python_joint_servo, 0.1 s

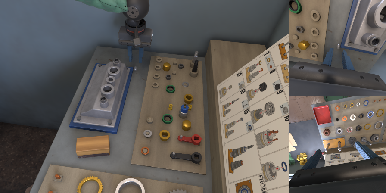R joints 108 43 -88 118 -71 96 -104, 633 -105 400, 0 0 -100, 0 100 0, 110. L joints 76 85 -90 90 88 -75 91, 648 773 50, 0 1 -100, -100 8 0, 28. Torso joints 666. Base. Camera 710 112 601, -2 65 -76, 100 6 2
right.servo_j([1.893, 0.744, -1.536, 2.051, -1.247, 1.681, -1.811])
right.gripper.move(0.110)
left.servo_j([1.322, 1.478, -1.569, 1.569, 1.538, -1.317, 1.587])
left.gripper.move(0.028)
torso.move(0.666)
base.move(0.000, 0.000, 0.000)

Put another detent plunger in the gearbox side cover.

right.servo_j([1.891, 0.744, -1.537, 2.054, -1.250, 1.678, -1.810])
left.servo_j([1.348, 1.469, -1.609, 1.566, 1.539, -1.304, 1.480])
left.gripper.move(0.033)
torso.move(0.668)
